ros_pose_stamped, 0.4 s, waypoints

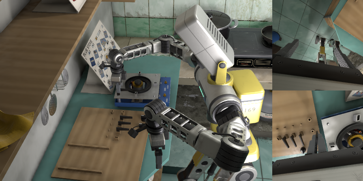R 446 -386 148, 2 0 -100, -25 -97 0, 5. L 340 250 321, 0 0 -100, 0 -100 0, 110. Base. Camera 467 1188 1338, -6 -79 -61, -99 11 -5
right_pose: {position: {x: 0.4457, y: -0.3858, z: 0.1481}, orientation: {x: -0.992, y: 0.124, z: -0.008, w: 0.000}}
right_gripper: {position: 0.0051}
left_pose: {position: {x: 0.3401, y: 0.2496, z: 0.3212}, orientation: {x: 1.000, y: 0.001, z: 0.000, w: 0.000}}
left_gripper: {position: 0.1100}
base: {forward: 0.0000, left: 0.0000, turn_left: 0.000}

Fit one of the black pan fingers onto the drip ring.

right_pose: {position: {x: 0.4312, y: -0.4845, z: 0.1483}, orientation: {x: -0.990, y: 0.142, z: -0.017, w: 0.000}}
right_gripper: {position: 0.0000}
left_pose: {position: {x: 0.3400, y: 0.2496, z: 0.3214}, orientation: {x: 1.000, y: 0.001, z: 0.000, w: 0.000}}
base: {forward: -0.0005, left: -0.0001, turn_left: 0.000}
